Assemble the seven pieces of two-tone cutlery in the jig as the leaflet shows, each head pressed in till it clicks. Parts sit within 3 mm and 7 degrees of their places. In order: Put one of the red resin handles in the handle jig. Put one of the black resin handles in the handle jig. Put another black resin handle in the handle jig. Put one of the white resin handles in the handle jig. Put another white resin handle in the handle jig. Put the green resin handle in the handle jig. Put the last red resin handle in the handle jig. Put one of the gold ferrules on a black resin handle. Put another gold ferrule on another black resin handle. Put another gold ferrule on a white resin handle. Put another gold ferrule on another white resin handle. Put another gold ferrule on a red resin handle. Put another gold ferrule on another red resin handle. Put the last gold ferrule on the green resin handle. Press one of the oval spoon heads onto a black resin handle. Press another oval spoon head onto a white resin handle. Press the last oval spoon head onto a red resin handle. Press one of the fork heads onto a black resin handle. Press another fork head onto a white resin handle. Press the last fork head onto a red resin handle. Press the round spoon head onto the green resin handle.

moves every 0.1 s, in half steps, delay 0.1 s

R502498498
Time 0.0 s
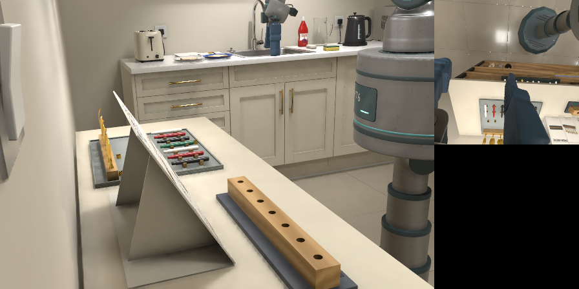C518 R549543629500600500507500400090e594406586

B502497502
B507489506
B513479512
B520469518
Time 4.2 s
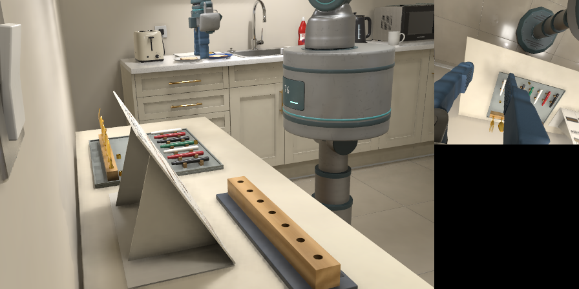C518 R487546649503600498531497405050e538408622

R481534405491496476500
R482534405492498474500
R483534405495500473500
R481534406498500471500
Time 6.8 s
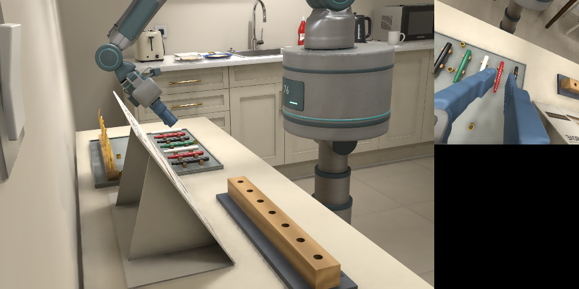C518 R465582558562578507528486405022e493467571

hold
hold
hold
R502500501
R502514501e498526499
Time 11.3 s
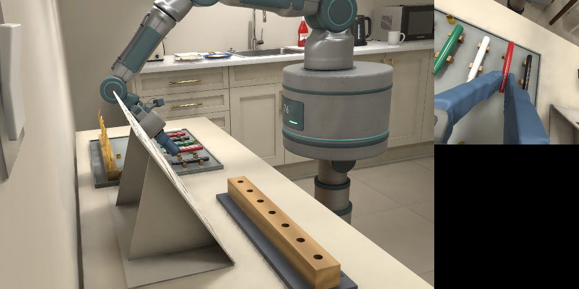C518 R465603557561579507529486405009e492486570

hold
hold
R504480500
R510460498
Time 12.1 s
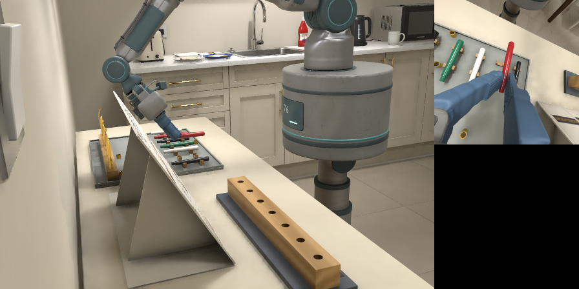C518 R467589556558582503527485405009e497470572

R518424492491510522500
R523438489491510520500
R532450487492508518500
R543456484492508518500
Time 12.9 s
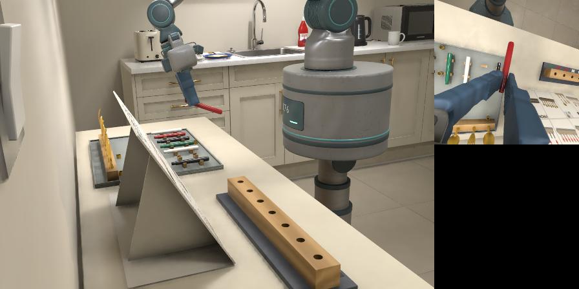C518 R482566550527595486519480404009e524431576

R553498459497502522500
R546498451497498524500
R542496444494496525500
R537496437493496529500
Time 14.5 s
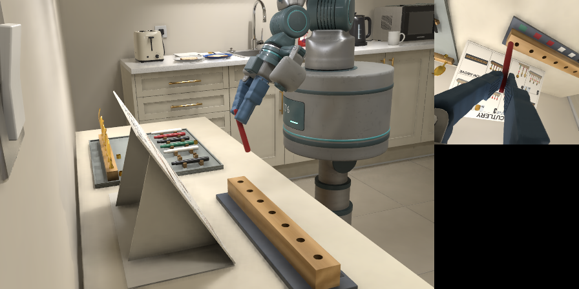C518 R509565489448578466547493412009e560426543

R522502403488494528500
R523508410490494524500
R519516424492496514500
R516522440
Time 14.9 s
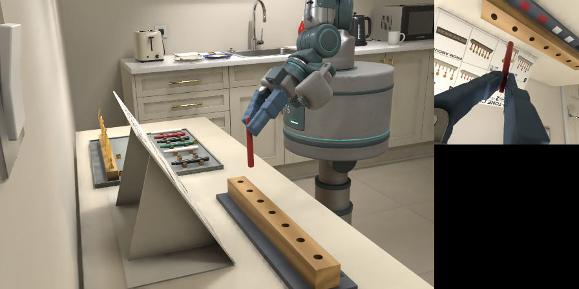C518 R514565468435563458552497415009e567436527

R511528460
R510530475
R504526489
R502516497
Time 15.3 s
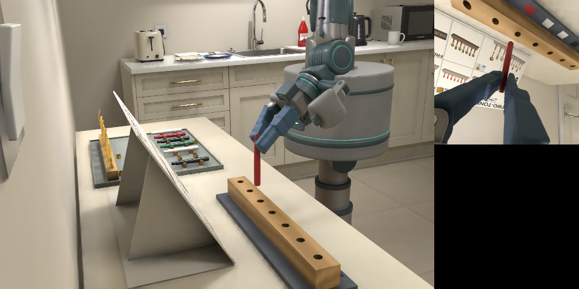C518 R517572457434561457553497415009e569444519

R502506501
R501500503
hold
hold
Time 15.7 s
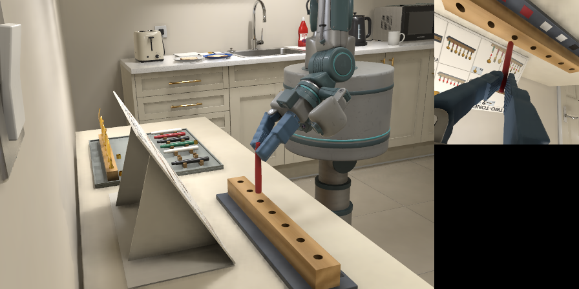C518 R517574456434561456553497415009e568446518

hold
hold
R502496504
hold
hold
R501496503
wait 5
R502504501497500501500
R505512499495500501500
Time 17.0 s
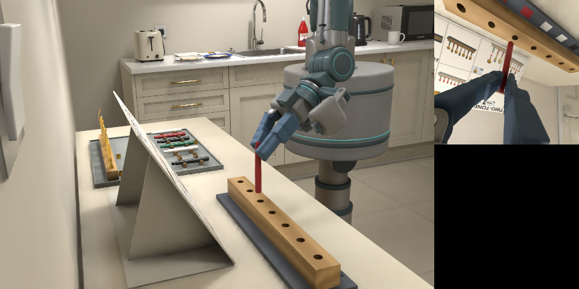C518 R517574457434561456553497415009e568446518

R505518498
R504520500497500501500
R503522499
R502528501498498499500
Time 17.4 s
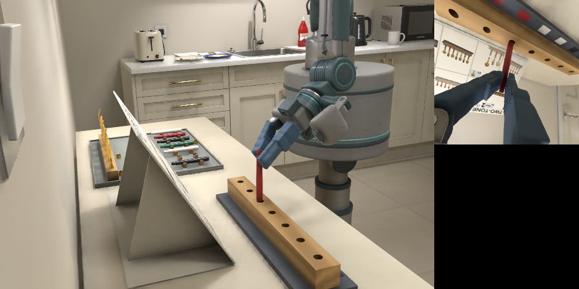C518 R517579456434560455553495415009e568450515

R502534501
R501536503
R503526504
R503516504
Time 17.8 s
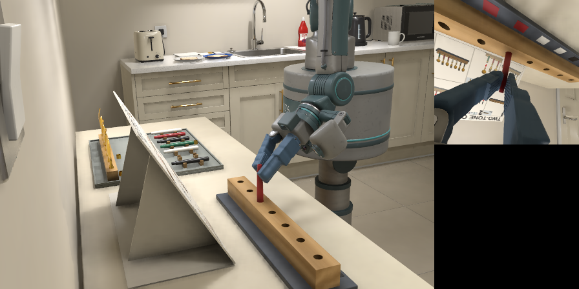C518 R517587456434560454553494416009e567456511

hold
R501500503
hold
hold
R502498501500500500514
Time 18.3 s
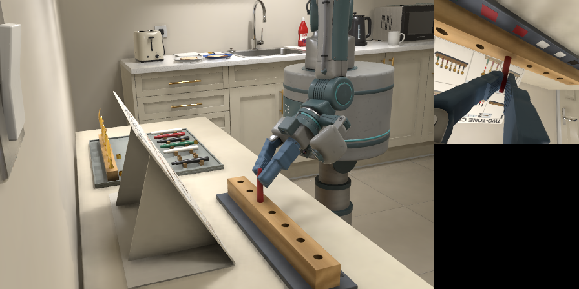C518 R518589456434560454554494416009e566458510

R502498501500500500510
hold
hold
R501496503
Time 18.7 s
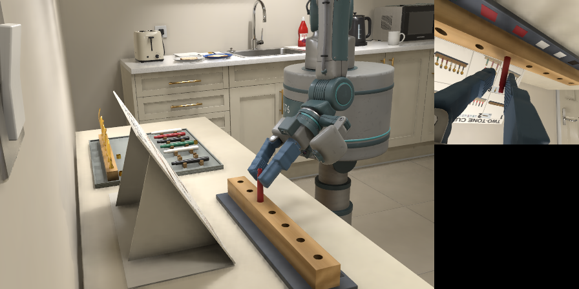C518 R518589456434560454553494416020e566458510

hold
R504492505
R514484508
R520474513
R523464521
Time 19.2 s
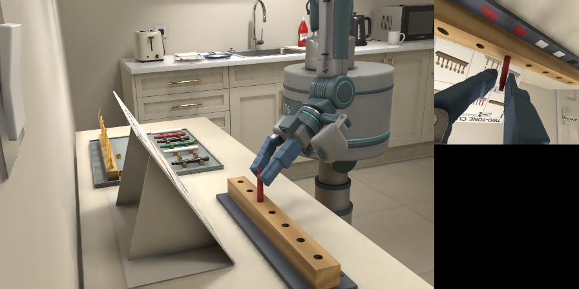C518 R519587456434560454554494416019e567457510

R512464529501502498500
R495478536505504496500
R476494546508504489500
R465502558510506481500
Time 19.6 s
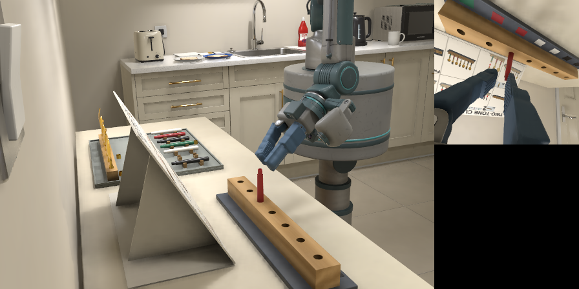C518 R521582462435562456552494415019e569450514

R461506565513506475500
R463508564513506471500
R466508564513506469500
R466508561513506468500
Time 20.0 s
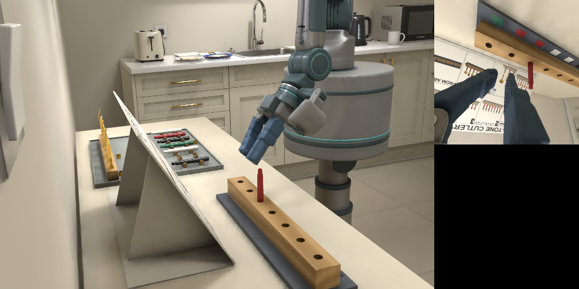C518 R513583475446576464548493413019e558443523

R469508558511504467500
R471508555508504467500
R472508555508502466500
R471508553508502466500
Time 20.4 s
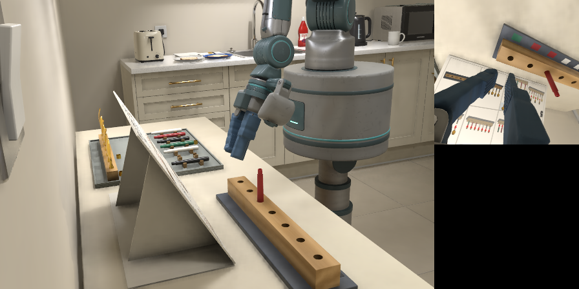C518 R505586487465589472543489410019e547439533

R472508553507502466500
R474510554507500466500
R474510554505498465500
R474508556505498465500
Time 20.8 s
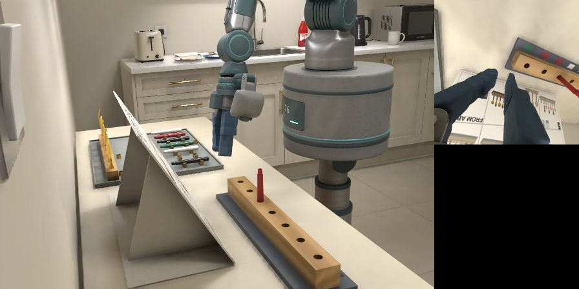C518 R499588498488597478539484409019e535439542

R472506555502498467500
R472504554503496467500
R471504555503496467500
R469506559503496467500
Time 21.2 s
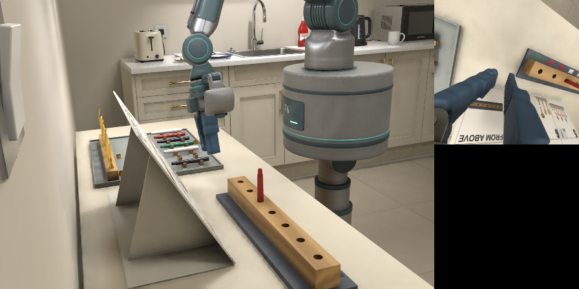C518 R492589510514597480536477410019e523445550

R465506561501494466500
R461506564499494467500
R456508572499496469500
R453510579500496469500
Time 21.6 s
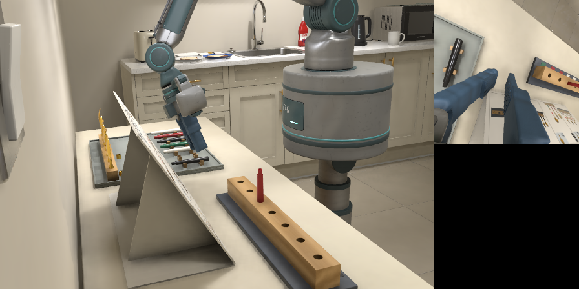C518 R484591523539590482533469411019e509455559

R453512577499498475500
R457514568498500487500
R466514554500500496500
R473514540
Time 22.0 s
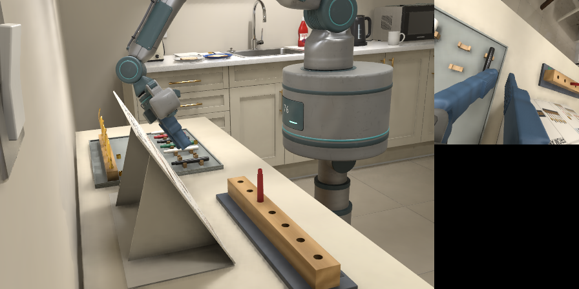C518 R473594539555582482528462412019e498469569

R483514527
R491514516
R496510507
hold
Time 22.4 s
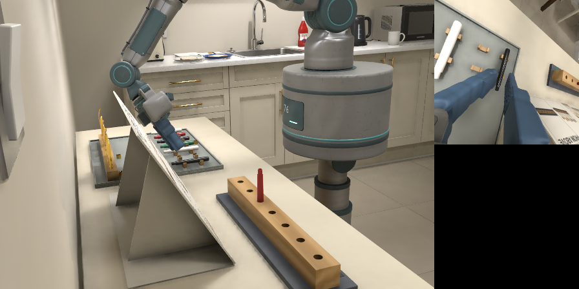C518 R469598546555581482527462412019e495474573

R502498501
hold
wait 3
R503498499
R504498497
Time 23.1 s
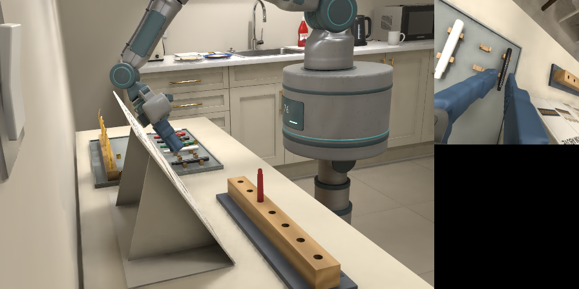C518 R469598546555582483528463411019e495474573

hold
hold
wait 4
R502508496
R504520493499502502500
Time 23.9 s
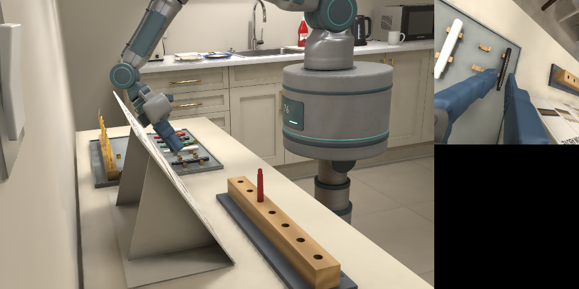C518 R469598546555582483528463411019e495474573

R506532489
R505536487499502502500
R504528488
R503518495
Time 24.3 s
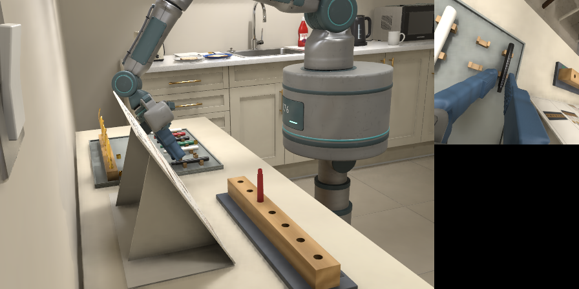C518 R469605544554582481527462411019e494479571

R503506499
hold
R503498499
hold
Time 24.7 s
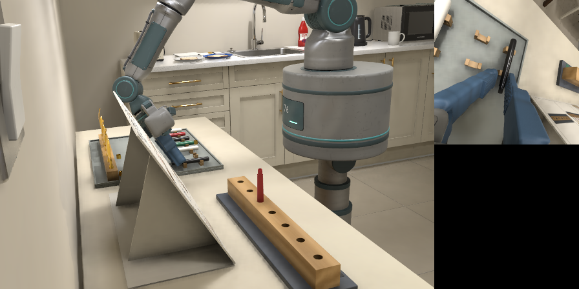C518 R469608543554582481527462411019e493481571

R502498501500500500481
hold
hold
hold
R502496501
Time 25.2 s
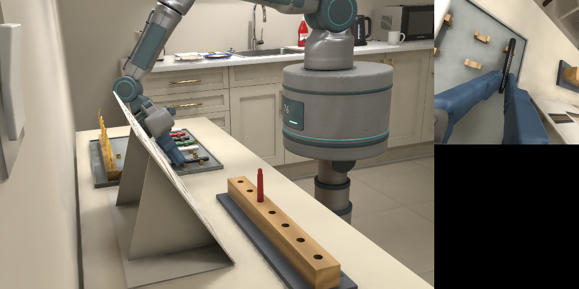C518 R469608543554582481526462411009e493481571

R502486501
R502476501
R502466501
R502466501
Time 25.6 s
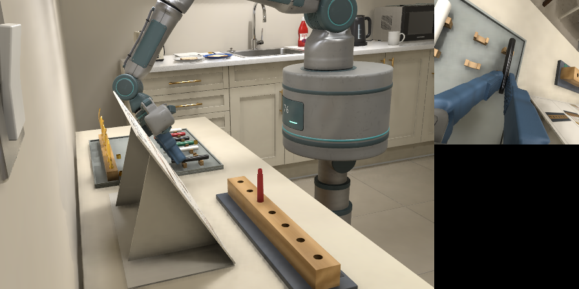C518 R469605543554582481527462411009e494479571

R502478501
hold
hold
R508486489
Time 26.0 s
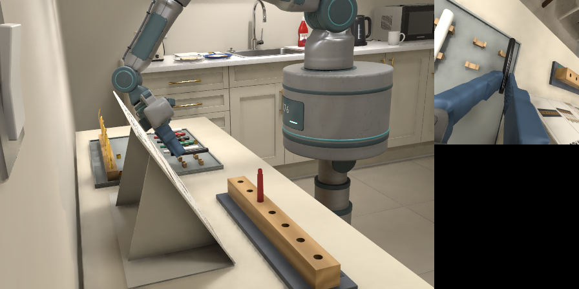C518 R469601543554582481527462411009e495475571

R515470476499500502500
R521450459498498508500
R529434445496498512500
R532424435493498517500
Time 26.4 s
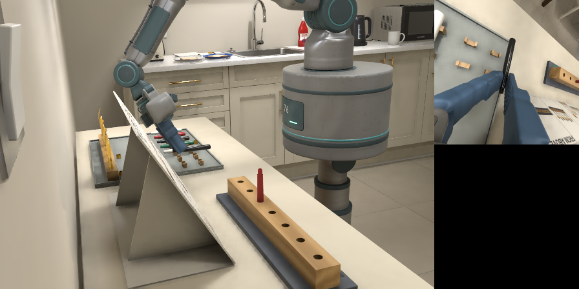C518 R472595538552583481528462412009e498469569

R533422434490500522500
R532422431488502527500
R532422431487502529500
R531428433489502530500
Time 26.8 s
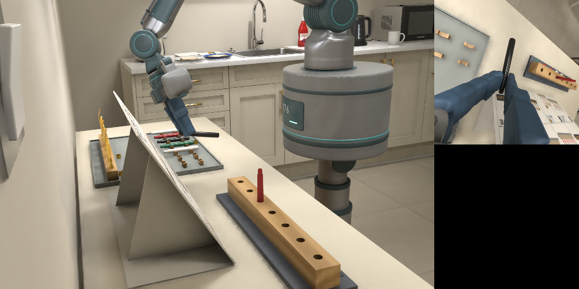C518 R479579523537590476535462414009e512449563

R530438432489502530500
R534450425489502530500
R539460419489500530500
R542470411490498533500
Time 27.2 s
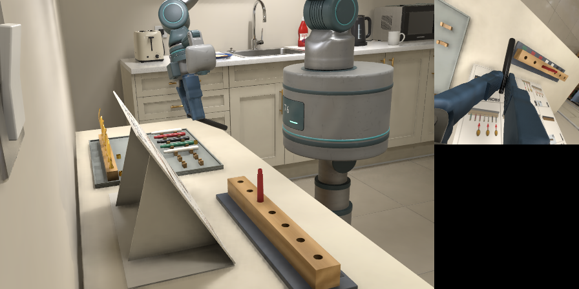C518 R486566507515593468542464417009e529433560

R544478408490498533500
R546486407490498533500
R546492407492498532500
R544494403494498533500
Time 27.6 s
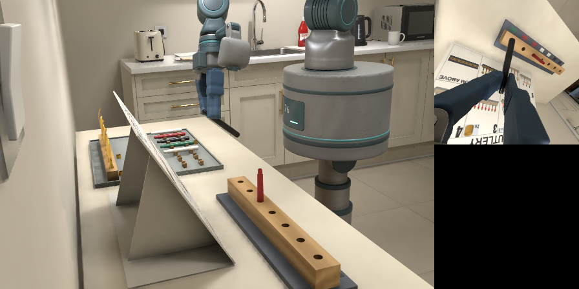C518 R495561486493592461552470420009e543428553

R545494404493498535500
R544494403492500535500
R545492401492500534500
R545490399493500533500
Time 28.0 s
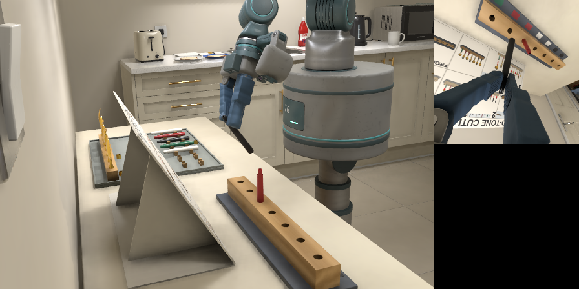C518 R505561465470586457558481421009e554429541

R545490401492502533500
R547492402492504532500
R548492402491504532500
R546492403489504528500
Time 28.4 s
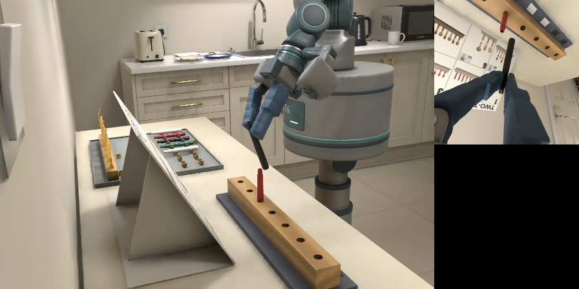C518 R515560443450574454560492421009e566436527

R547494404487506527500
R547498404486506524500
R548502405486506522500
R545510412486506517500
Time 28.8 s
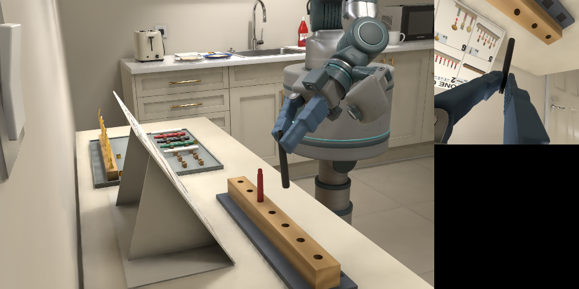C518 R525560422434558452557497418009e577449514

R539520423487504513500
R532532440490500508500
R523540456
R515542474
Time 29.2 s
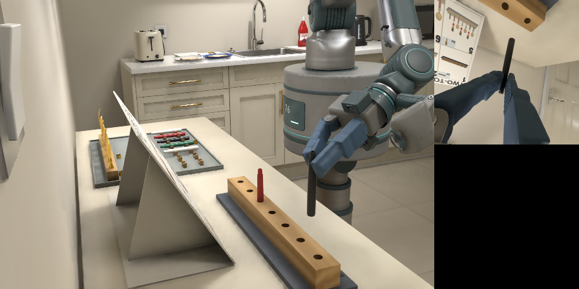C518 R534564405427547451554496416009e584465504

R508540486
R503530495
R502520501500500500500
R501508503
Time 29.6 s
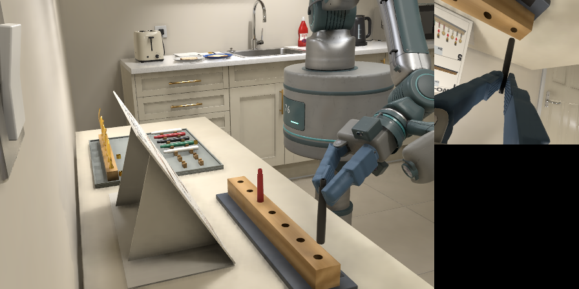C518 R536573400427547450555496416009e585475500

hold
hold
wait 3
R500496504
hold
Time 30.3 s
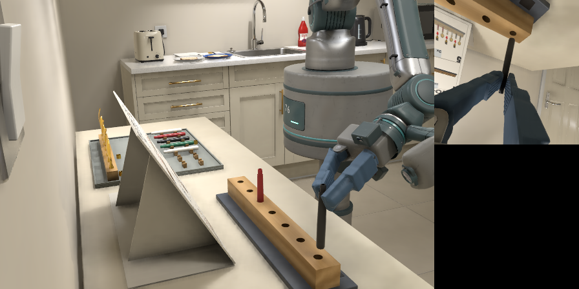C518 R536575400427547450555496416009e585476499

hold
hold
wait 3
R498504503496500500500
R496510503494500499500
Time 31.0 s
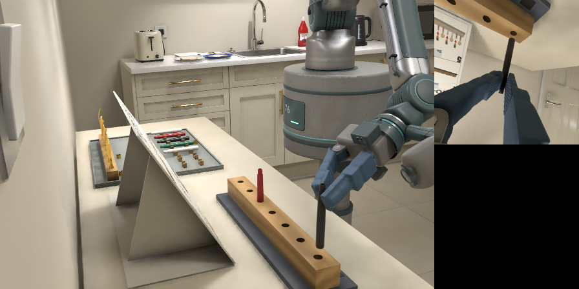C518 R536575400427547450555495416009e585476499

R496516503496500500500
R499516502
R500522504
R501528503
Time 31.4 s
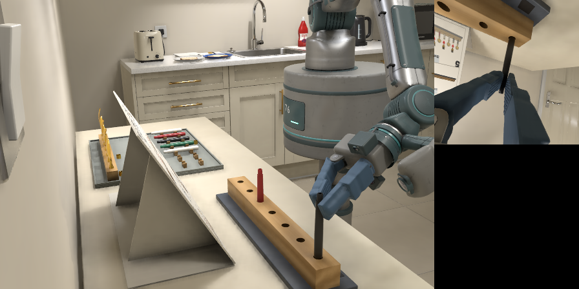C518 R535579400427546449554493416009e585479498

R501532503
R501534503
R501526503
R501516503
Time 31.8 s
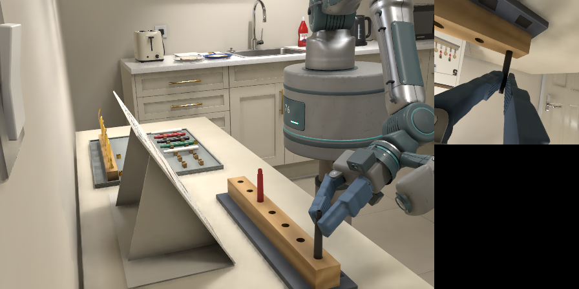C518 R535587400427546449554493416009e585485497

R502504501
hold
hold
R503496504500500500514
R503496504500500500513
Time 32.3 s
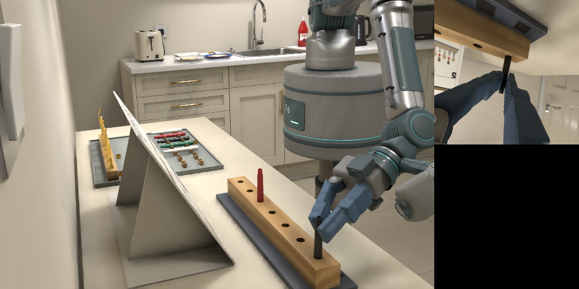C518 R535588400427546449554493416009e585487496

hold
hold
R506492505
R515486510
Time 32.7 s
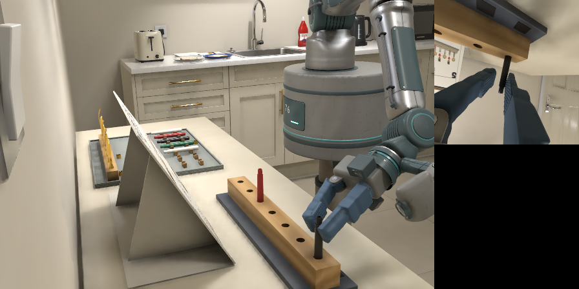C518 R535588400427546449554493416022e585487496

R523474516
R527464527
R517466542503500499500
R497478555506498496500
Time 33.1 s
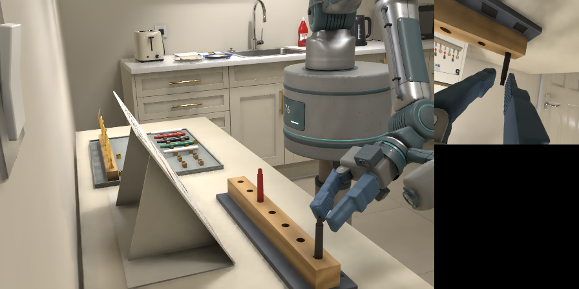C518 R539584403427546449555493417022e587481498

R481490571514496491500
R473496592520494488500
R471498604522492483500
R470502610522494478500
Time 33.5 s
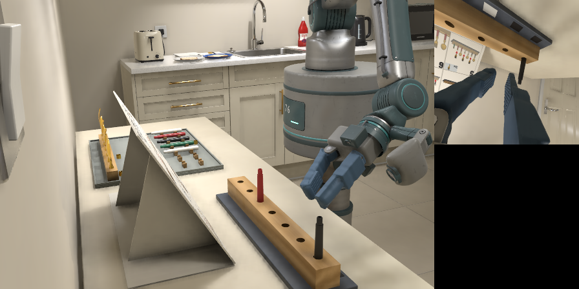C518 R537582418432554451557498418022e584467503

R470502611521494478500
R472502611521494476500
R472502610519496472500
R473502611518498468500
